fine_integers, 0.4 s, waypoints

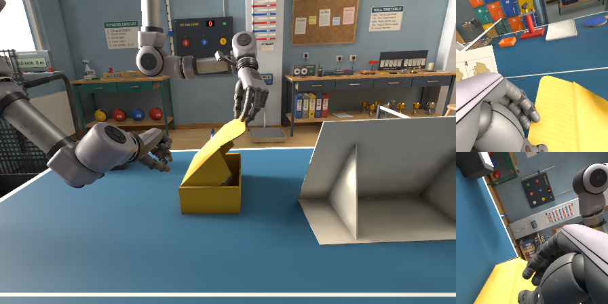R 106 -86 130, 44 48 -76, -27 87 40, 14, tips 15 32 124, 22 61 126, 5 61 125, -11 40 66, -27 37 59. L 302 29 229, -26 -16 -95, -53 85 0, 29, tips 15 -25 124, 22 -69 126, 5 -69 126, -11 -40 66, -27 -38 59. Base. Camera 347 -724 401, -11 93 -35, 99 10 -4
10629,-8649,13049,-2216,25317,6425,1382,1498,3249,12424,2172,6141,12552,500,6122,12532,-1132,4028,6616,-2701,3740,5922,30175,2866,22928,7819,-27287,1161,2887,1491,-2485,12415,2242,-6877,12552,500,-6867,12563,-1127,-3969,6594,-2710,-3784,5920,0,0,0

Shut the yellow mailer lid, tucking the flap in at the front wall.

12241,-1772,10536,-2297,25263,6431,1383,1514,3303,12424,2194,6164,12528,500,6129,12530,-1140,4034,6579,-2730,3756,5909,30014,2799,22841,7793,-27321,1115,2886,1467,-2464,12389,2242,-6971,12617,500,-6775,12535,-1129,-3968,6603,-2728,-3774,5861,-68,-10,8
